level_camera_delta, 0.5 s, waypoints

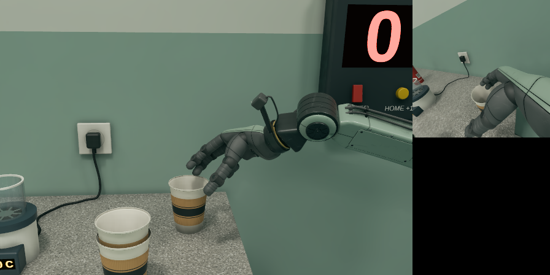R -4 300 785, -70 69 -18, -25 0 97, 108, tips 20 -7 149, 30 119 150, 8 120 150, -13 48 80. Camera 447, 0 27 96, 100 -1 0

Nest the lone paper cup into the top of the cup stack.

R488513547500503500499t500500500i500501500m500500500r500500500
